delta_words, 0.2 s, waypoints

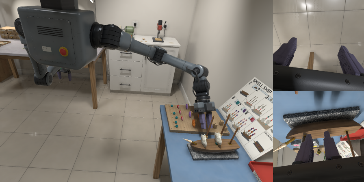R 396 565 634, 12 77 -63, 98 0 19, 26. L -620 720 1370, 0 100 0, -97 0 25, 94. Base. Camera 1430, 3 51 86, 100 -6 0

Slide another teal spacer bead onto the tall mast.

R left 35 down 4 away 37 ccw 5 open 1 L near 1 tipaway 0 B500500500
